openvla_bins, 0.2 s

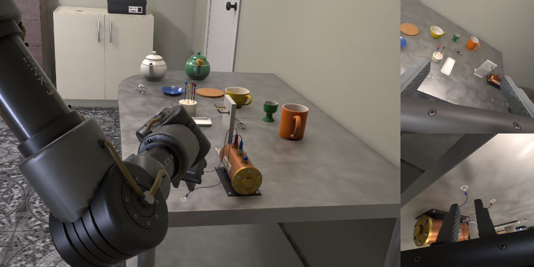R -35 107 944, 14 50 86, -95 -18 26, 24. L -337 -416 1204, 87 39 29, 28 9 -96, 110. Camera 1298, 8 -92 -37

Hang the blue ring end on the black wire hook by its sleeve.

128 128 128 128 128 128 55 128 128 128 128 128 128 255
